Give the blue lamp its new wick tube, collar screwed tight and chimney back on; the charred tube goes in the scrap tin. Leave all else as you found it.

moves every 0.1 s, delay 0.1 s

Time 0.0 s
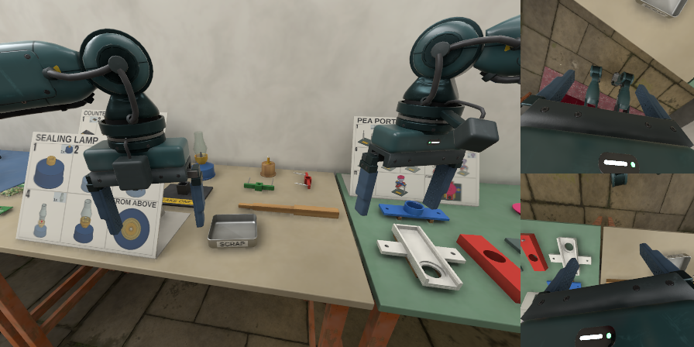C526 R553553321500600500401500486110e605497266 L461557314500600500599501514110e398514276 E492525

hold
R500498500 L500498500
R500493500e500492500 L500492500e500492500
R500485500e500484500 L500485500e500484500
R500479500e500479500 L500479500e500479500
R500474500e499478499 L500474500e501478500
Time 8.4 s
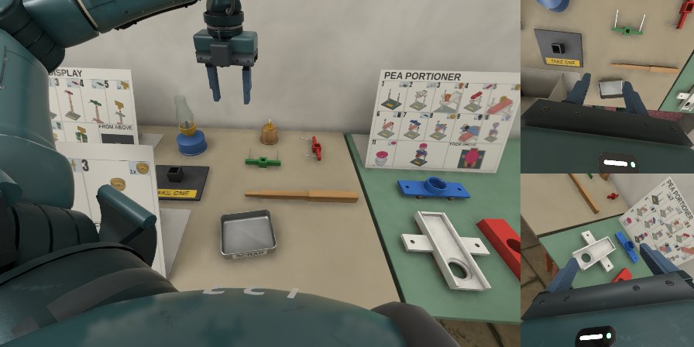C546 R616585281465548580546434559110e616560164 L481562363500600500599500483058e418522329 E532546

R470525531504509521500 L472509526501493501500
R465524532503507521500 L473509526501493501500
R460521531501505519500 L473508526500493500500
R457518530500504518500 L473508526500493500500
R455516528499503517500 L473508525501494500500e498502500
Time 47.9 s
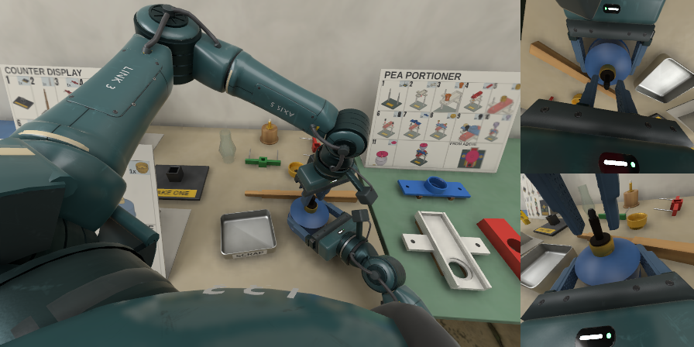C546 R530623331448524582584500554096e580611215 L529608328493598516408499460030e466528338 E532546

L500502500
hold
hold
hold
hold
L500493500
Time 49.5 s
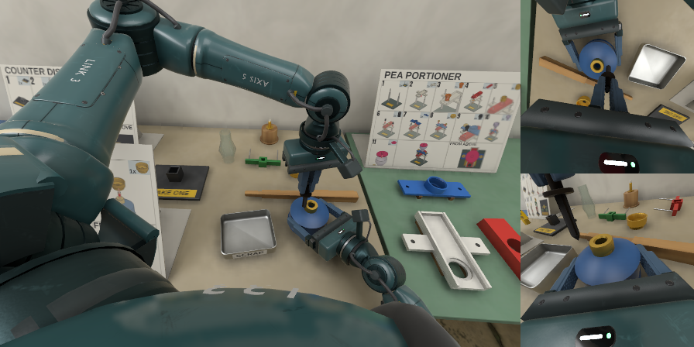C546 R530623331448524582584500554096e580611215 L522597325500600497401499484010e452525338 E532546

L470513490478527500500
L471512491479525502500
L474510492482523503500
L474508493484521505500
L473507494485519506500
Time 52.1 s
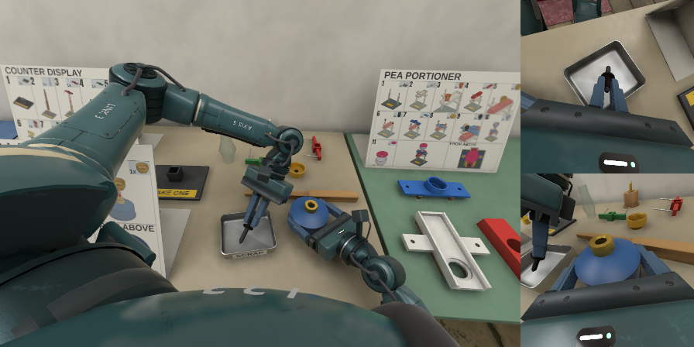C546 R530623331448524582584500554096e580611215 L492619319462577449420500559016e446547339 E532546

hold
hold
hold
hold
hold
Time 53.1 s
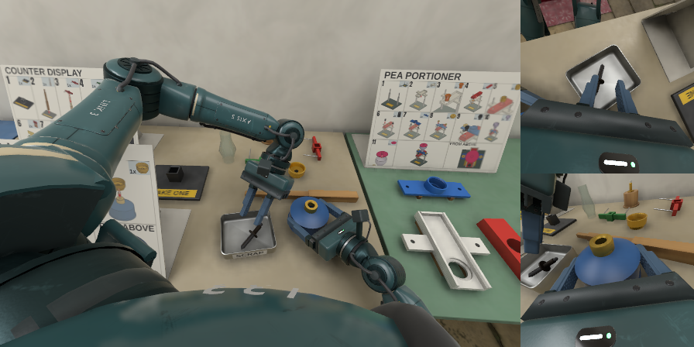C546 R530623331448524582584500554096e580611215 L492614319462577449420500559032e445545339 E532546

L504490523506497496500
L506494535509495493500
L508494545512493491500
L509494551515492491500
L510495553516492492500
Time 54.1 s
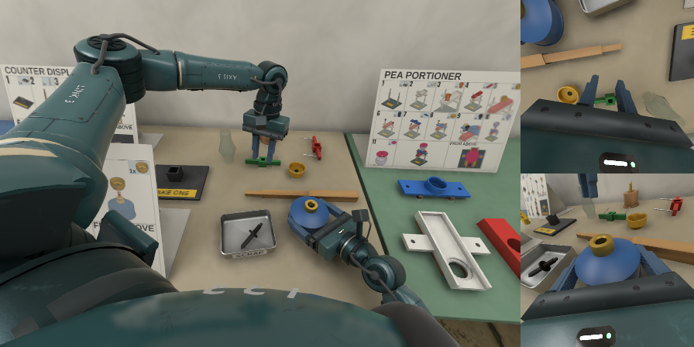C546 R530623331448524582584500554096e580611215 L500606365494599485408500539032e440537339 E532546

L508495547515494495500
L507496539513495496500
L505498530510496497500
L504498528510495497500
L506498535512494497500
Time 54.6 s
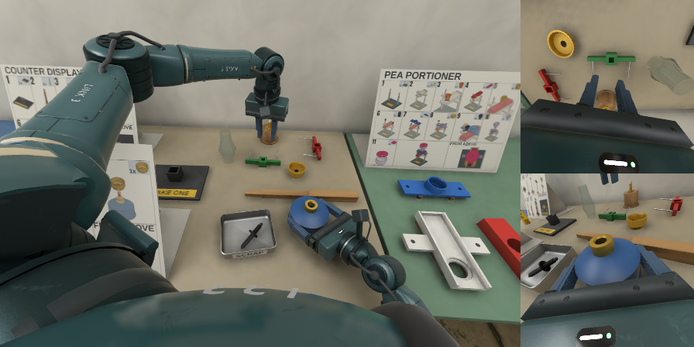C546 R530623331448524582584500554096e580611215 L504604387502600507404500529032e443537339 E532546

L507498543514494496500
L507498549516493496500
L507498549516492497500
L506500544515493498500
L505500534512495498500
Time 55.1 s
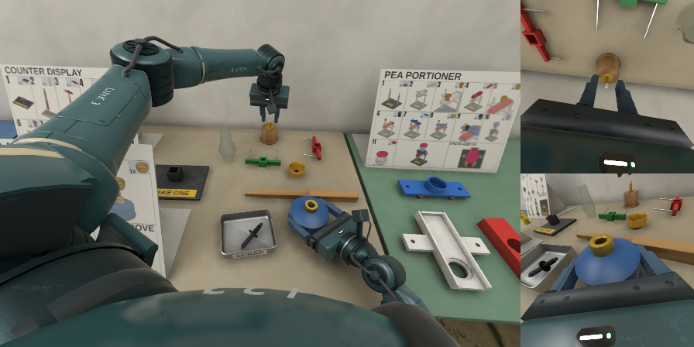C546 R530623331448524582584500554096e580611214 L507602411505594534401500516032e451539340 E532546

L503500523508497499500
L502501513505498499500
hold
hold
hold
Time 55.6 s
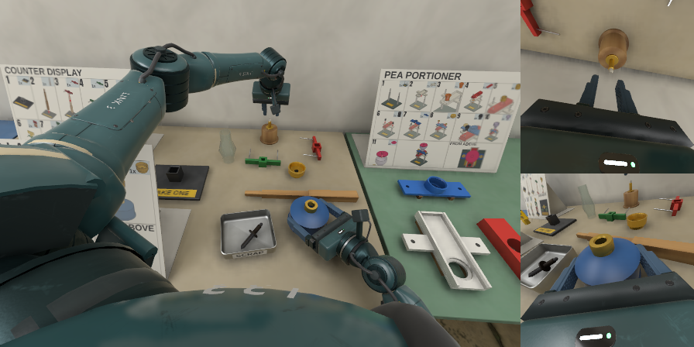C546 R530623331448524582584500554096e580611215 L509602419505590544401500511032e458541340 E532546

L498505501
L497512502
L497520501
L499523500
L500520500
L500515500500500501468
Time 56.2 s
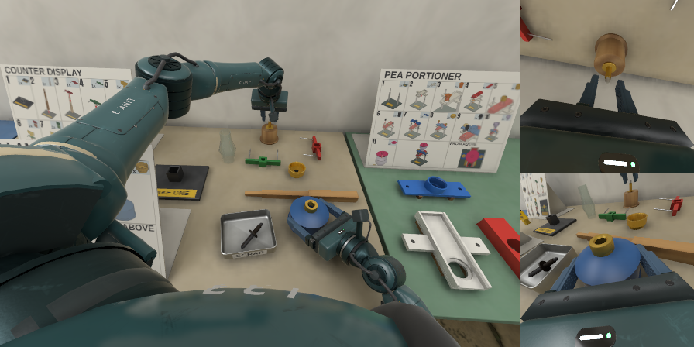C546 R530623331448524582584500554096e580611214 L508610420505590544401500511032e458545340 E532546

L500508500
L500504500500500500500
hold
hold
hold
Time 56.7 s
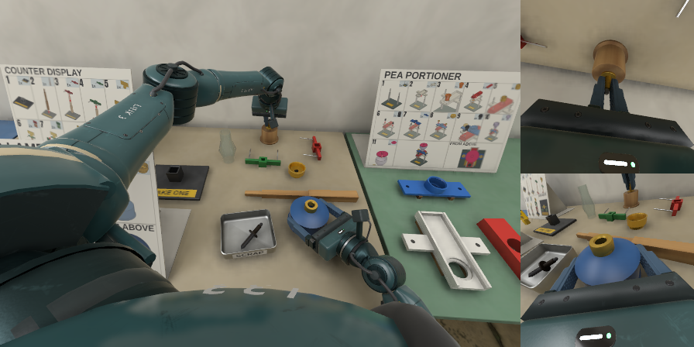C546 R530623331448524582584500554096e580611215 L508614420505590544401500511010e460547339 E532546

hold
L500493500
L500485500
L500477500
L500474500
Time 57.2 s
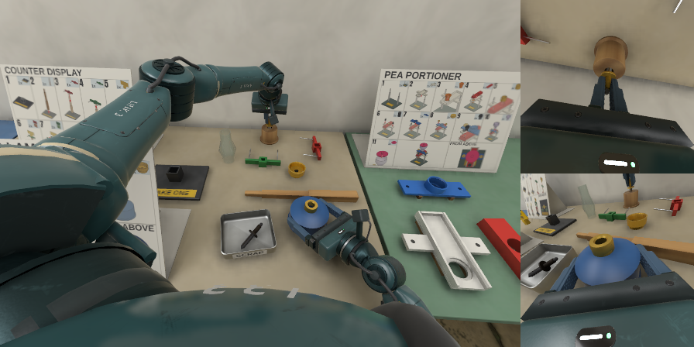C546 R530623331448524582584500554096e580611215 L508610420505590544401500511010e459546340 E532546

Re500500500 L500474499e497483500
L502478496
L504484485500501500500
L507489472500503500500
L511492460500504500500
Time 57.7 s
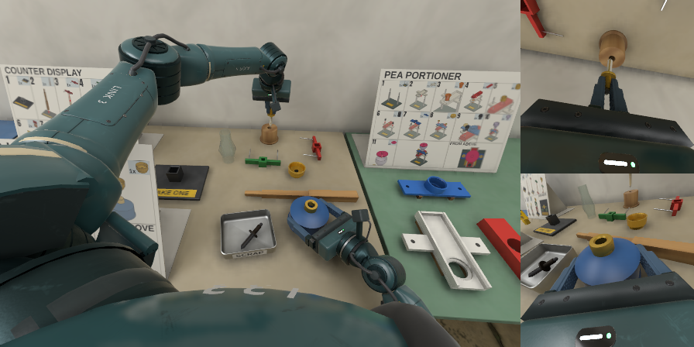C546 R529623331448524582584500554096e580611215 L509599415505590544401500513010e455538340 E532546

L513493452499504500500
L514494448499504500500
L514495447499505500500
L514496447499505500500
L514496448499504500500
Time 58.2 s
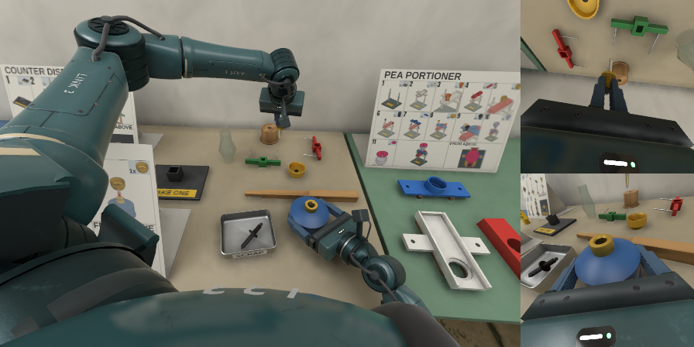C546 R530623331448524582584500554096e580611215 L516595389509590543402500521010e443531339 E532546

L514496447500504500500
L514495449500505500500e502491499
L512496455499504500500e505490499
L510498463499503500500
L508500468499503500500
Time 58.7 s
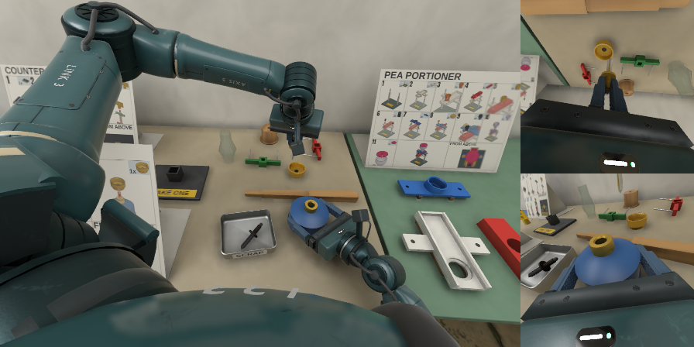C546 R530623331448524582584500554096e580611215 L522593363512590542404500528010e443527338 E532546

L508500470500503500500
L509501462500503500500
L511501453499503500500
L512500450499504500500
L511501454500504500500
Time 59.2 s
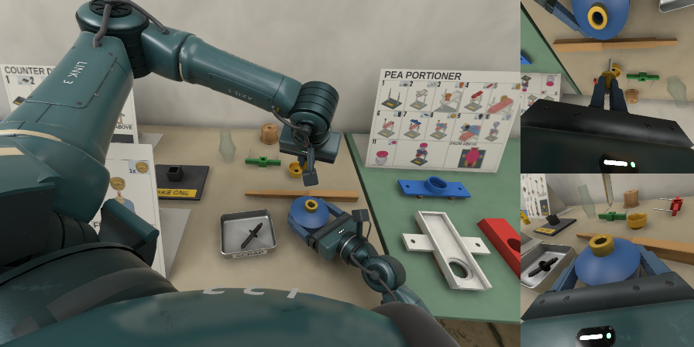C546 R530623331448524582584500554096e580611215 L527593342514590541406500533010e448526338 E532546

L508501466e518495500
L505500479499501500500e513495499
L502500490499501500500
hold
hold
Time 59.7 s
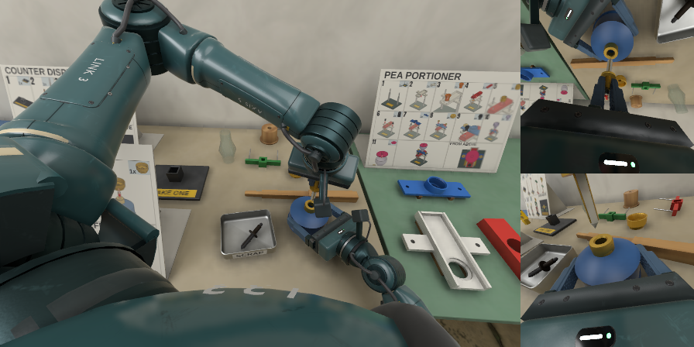C546 R529623331448524582584500554096e580611215 L530594329516590540407500537010e456524338 E532546

hold
L500503500
L500506500
L500511500
L500514500
L500518500
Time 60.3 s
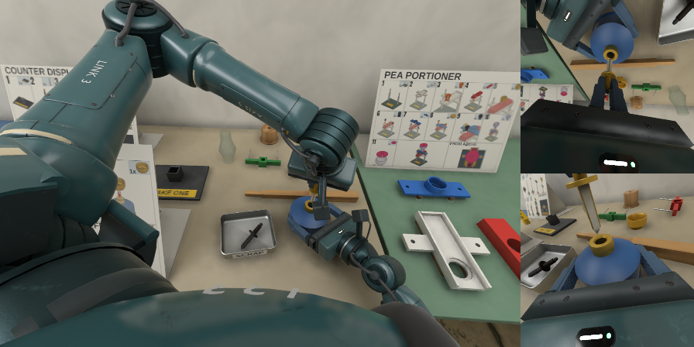C546 R530623331448524582584500554096e580611215 L530596329516590540407500537010e457526338 E532546

L500521499
L500522499
L500520500
L500515501
L500509500
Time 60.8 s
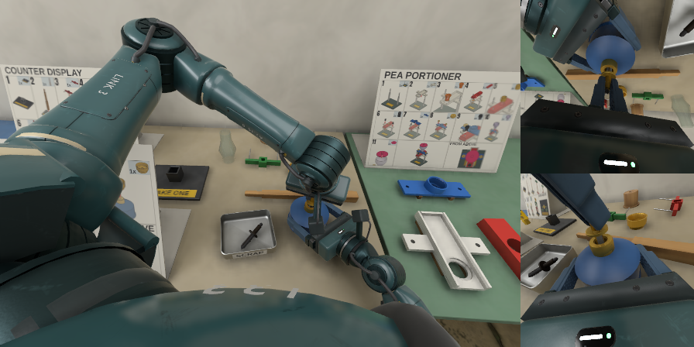C546 R530623331448524582584500554096e580611215 L530607329516590540407500537010e459532339 E532546

L500504500
hold
hold
L499501500500500500522
Le502497499
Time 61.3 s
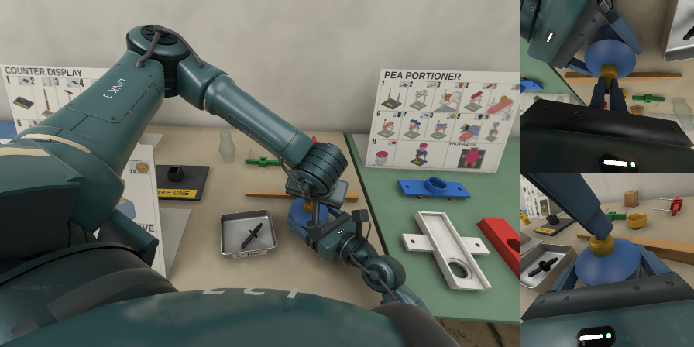C546 R530623331448524582584500554096e580611215 L530609329516590541407500537010e459534339 E532546

hold
hold
hold
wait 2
L500499500
L500496500
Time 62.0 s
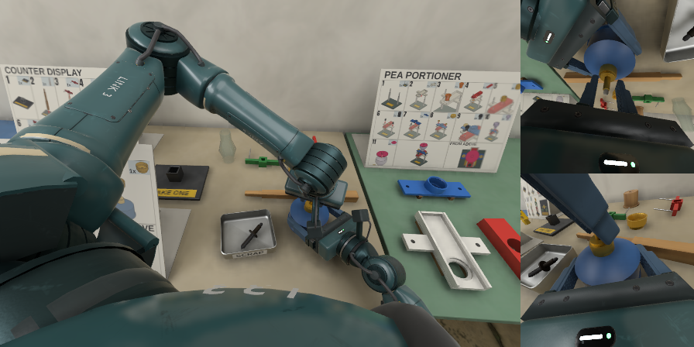C546 R530623331448524582584500554096e580611215 L530609329516590541407500537032e460533339 E532546

L500491500
L500486500500499500540
L500482502
L500486508498496501500
L499495517495491502500
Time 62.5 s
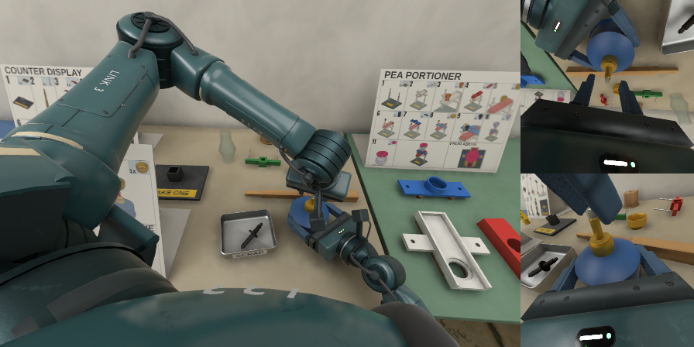C546 R530623331448524582584500554096e580611215 L530603329516590541407500536048e458530339 E532546

L498505528492486503500
L497511537489481502500
L497514541488478502500
L497514541487477501500
L499512536489480500500e504510501
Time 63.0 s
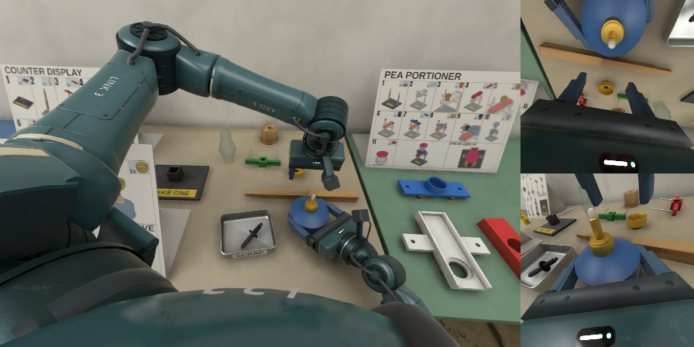C546 R530623331448524582584500554096e580611214 L529607347500597526400499504072e457533339 E532546

Re499500500 L499510529492485499500e505507500
L499509524494488499500
L498509524494488499500
L498509527493487498500
L498512529492486498500
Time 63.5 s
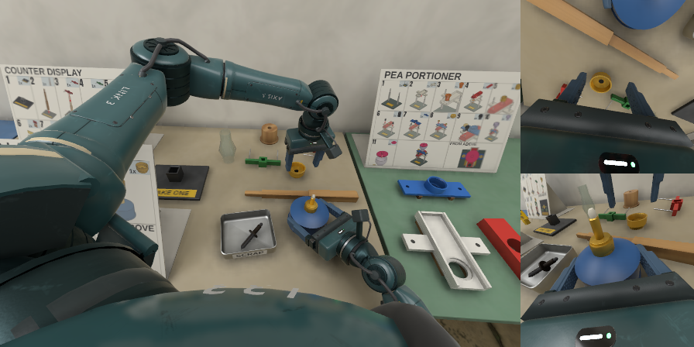C546 R530623331448524582584500554096e580611214 L528612362497599510403500476072e459538340 E532546

L498510525493487498500
L499507517495491498500
L499503510498495498500
L500501504
L500501501500500500500
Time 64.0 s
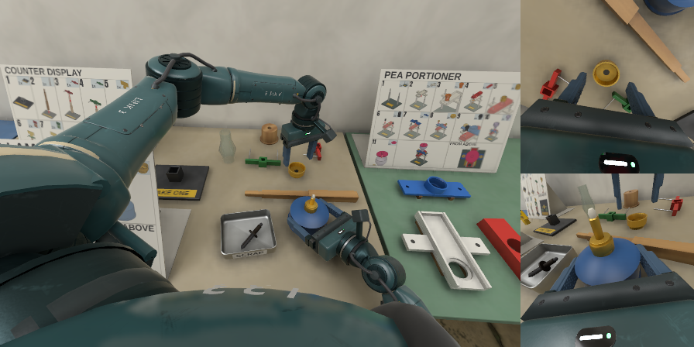C546 R530623331448524582584500554096e580611214 L527615372500600500408500460072e463544339 E532546

hold
hold
L501505500
L501512500
L500519500
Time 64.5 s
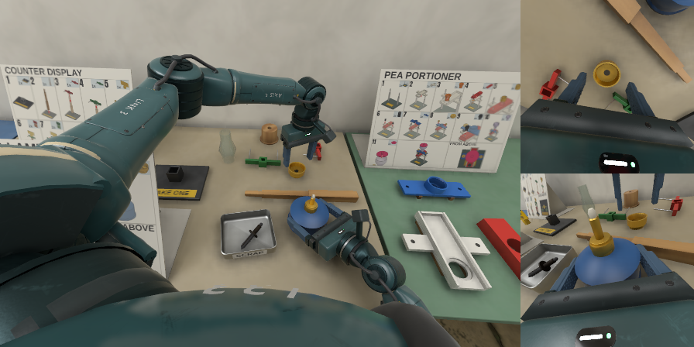C546 R530623331448524582584500554096e580611215 L528617372500600500408500460072e463544339 E532546

L500522500
L500519500
L500514500500500500472
L500508500
hold
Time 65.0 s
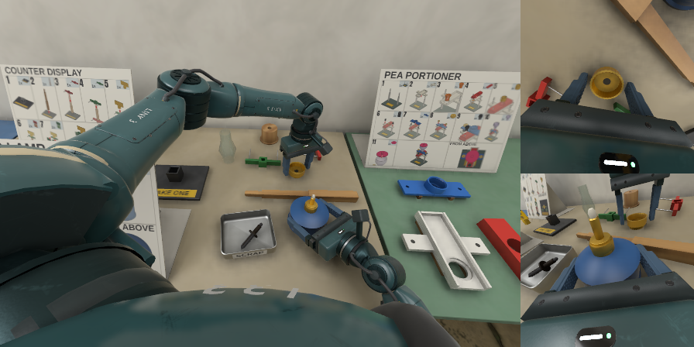C546 R530623331448524582584500554096e580611214 L528627372500600500408500460063e465549339 E532546

hold
L500500500
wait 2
L500494500
L500486500
L501478501
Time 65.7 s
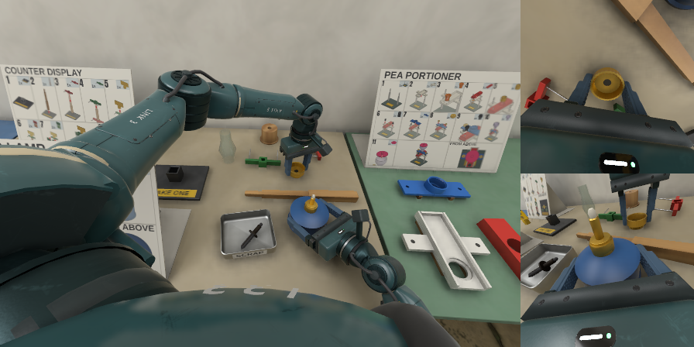C546 R529623331448524582584500554096e580611214 L528626372500600500408500460053e465549338 E532546

L501475500
L500477496500498500500
L500481491500496500500
L501482480500494500500
L502481470500491500500
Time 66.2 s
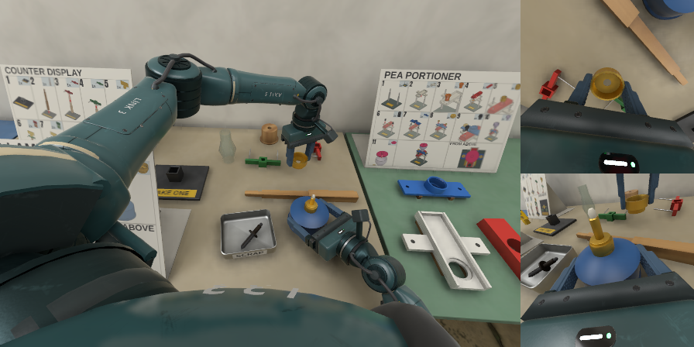C546 R530623331448524582584500554096e580611214 L528615370500600500409500458053e462543339 E532546

L503478461500488500500
L503477456499486500500e491483500
L503478456499486500500e493482499
L503480459499487500500
L502483462499487500500
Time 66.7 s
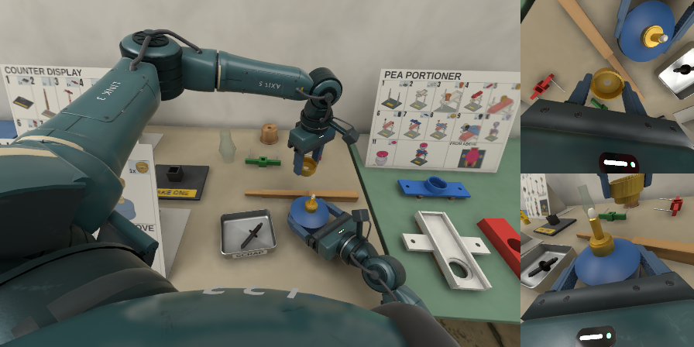C546 R530622331448524582584500554096e580611215 L529603350500600501421501439053e457535340 E532546

L501485464499487500500
L500490466499488500500
L500495469499489500500
L500499478500492500500
L500501487500495500500
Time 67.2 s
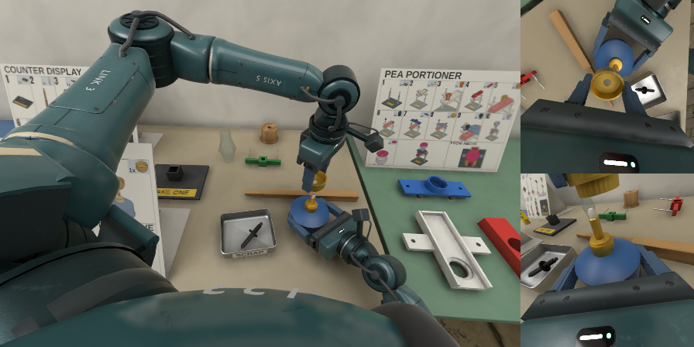C546 R530622331448524582584500554096e580611215 L529596331500600500437500423053e456530339 E532546

L500501494
L500501498499499500500
hold
L500500500
hold
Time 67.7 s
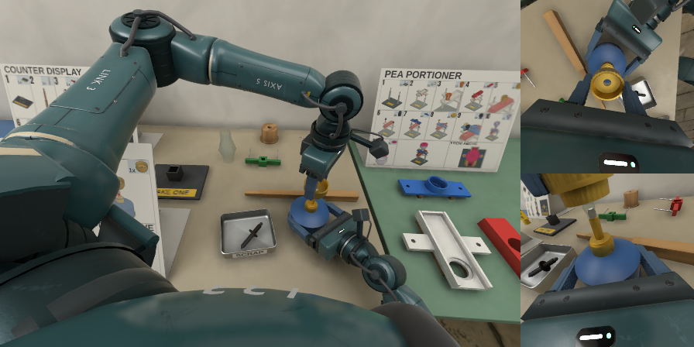C546 R530622331448524582584500554096e580611214 L529597327500600500441500420053e457530339 E532546

L500502499
L501506499
L500509499
L500511500
L500514500
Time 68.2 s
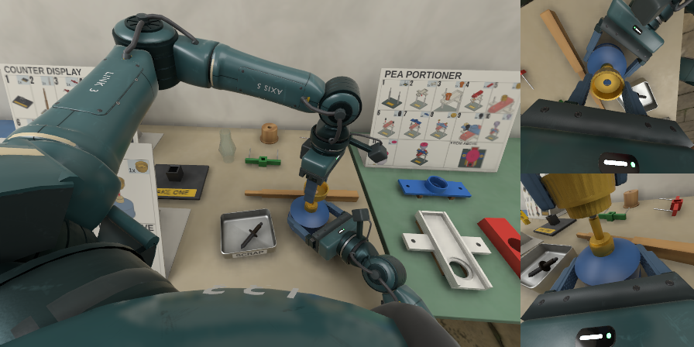C546 R529622331448524582584500554096e580611214 L529599327500600500441500420053e457531339 E532546

L500517500
L500516500501500500500
L500514500
L500511500
L500507500
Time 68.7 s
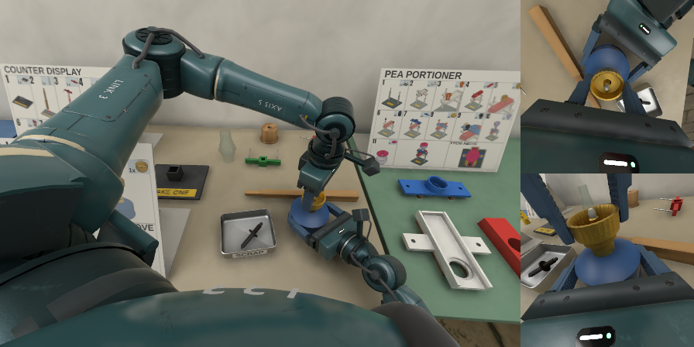C546 R529622331448524582584500554096e580611214 L530608327500600500441500420053e458535339 E532546

L500503500
hold
hold
L500501500500512500500
L500501500500525500500
L500501499500540500500e501498500
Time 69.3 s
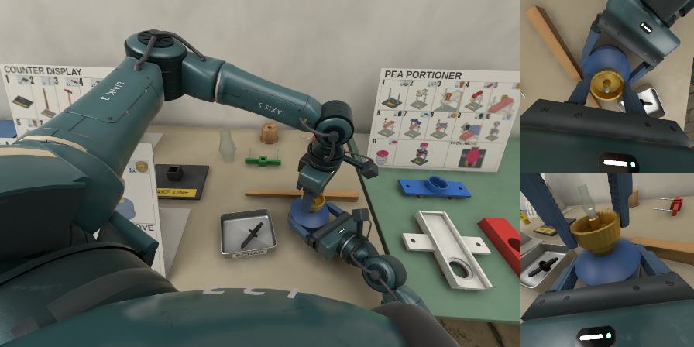C546 R530622331448524582584500554096e580611214 L530609327500600500435500424053e458536340 E532546

L500501499500551500500
L500501499500556500500
L500501500500557500500
L500501500500557500500
L499501499500557500500
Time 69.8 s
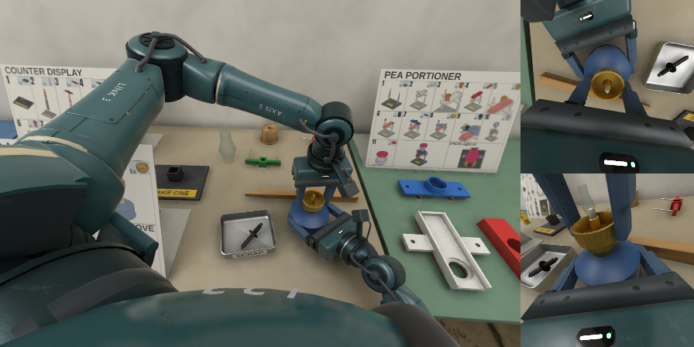C546 R530623331448524582584500554096e580611214 L530609327500600500400500503053e459536340 E532546

L499501499500557500500e499498500
L499501500500557500500
L499501500500557500500
L499501500500557500500
L499501500500557500500
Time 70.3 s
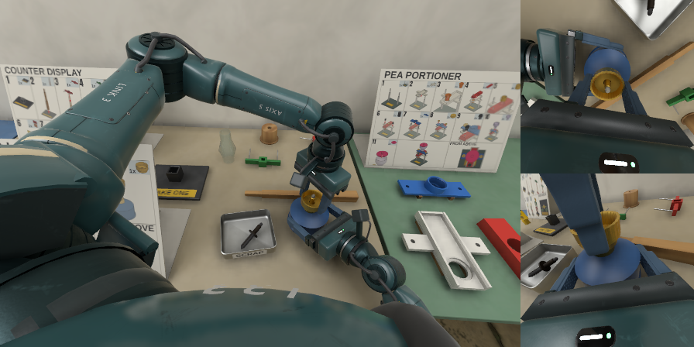C546 R529623331448524582584500554096e580611214 L530609327500600500454500589053e458537340 E532546

L499501500500556500500
L499501500500556500500e500500500
L499501500500557500500
L499501500500557500500
L499501500500557500500
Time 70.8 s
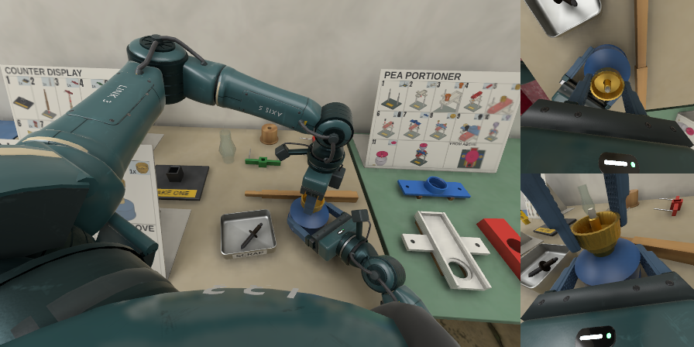C546 R529623331448524582584500554096e580611215 L530610327500600500554500584053e458537340 E532546

L499501500500557500500e499499500
L499501500500557500500
L500501500500557500500
L500501500500557500500
L500501500500556500500
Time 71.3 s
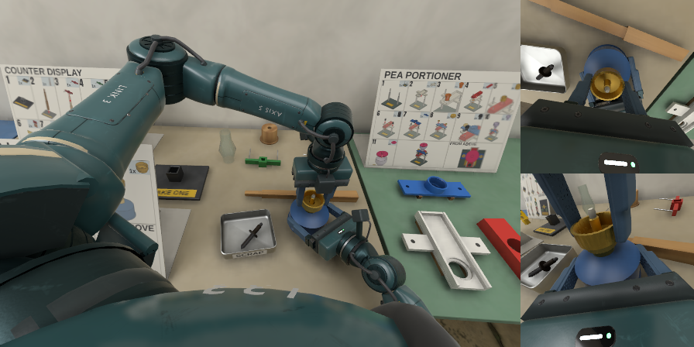C546 R529623331448524582584500554096e580611215 L530609327499600500600501494053e458537340 E532546

L500501500500556500500e500498500
L500501500500557500500
L500501500500555500500
L500501500500545500500
L500501500500533500510
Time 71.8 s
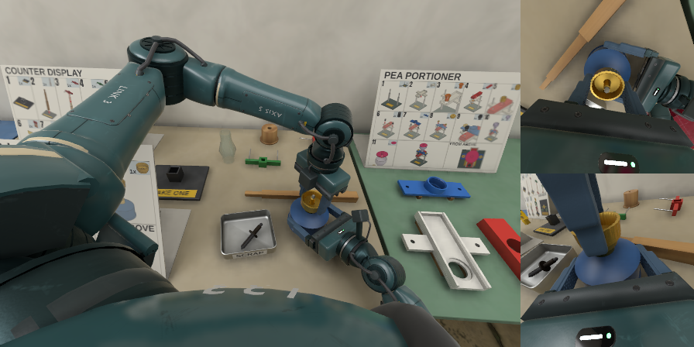C546 R530623331448524582584500554096e580611215 L530610327500600500545500411053e458538340 E532546

L500501500500518500500
hold
hold
L500500500500496500500
L500500500500480500500
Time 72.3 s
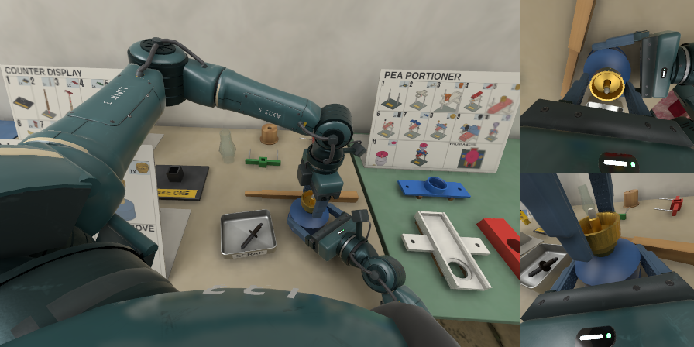C546 R530623331448524582584500554096e580611214 L529610327499600500516500401063e458538340 E532546

L500500500500463500500e499497500
L500500500500452500500
L501499500500447500500
L500500500500445500500
L500500500500444500500e500498500
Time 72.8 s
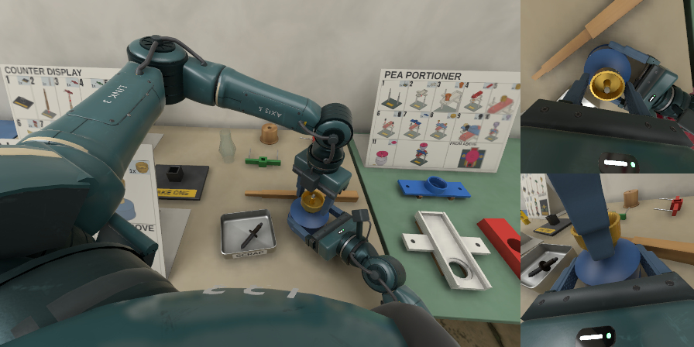C546 R530623331448524582584500554096e580611214 L530610327499600500574500433063e458538340 E532546

L500500500500444500500
L500500500500445500500
L500501500500445500500
L500500500500445500500e499498500
L500500500500445500500
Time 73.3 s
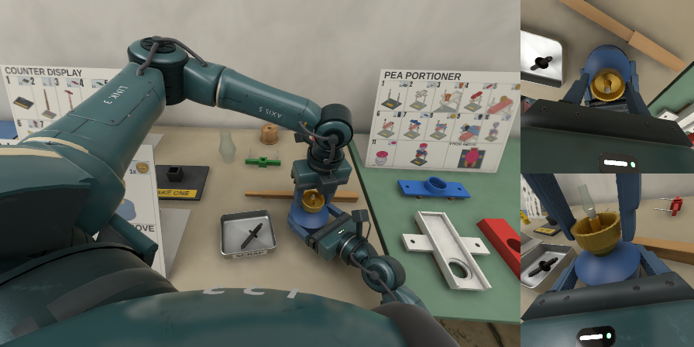C546 R530623331448524582584500554096e580611214 L529610327499600500596501529063e458538340 E532546

L500500500500445500500
L500500500500444500500
L500500500500444500500
L500500500500445500500e499496500
L500500500500445500500
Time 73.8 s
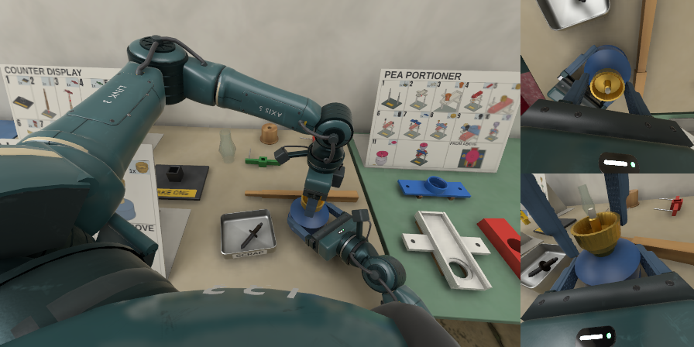C546 R530623331448524582584500554096e580611214 L529610327499600500524501597063e458538340 E532546

L500500500500445500500
L500500500500446500500
L500500500501454500500
L500500500500464500480
L500500500500480500500
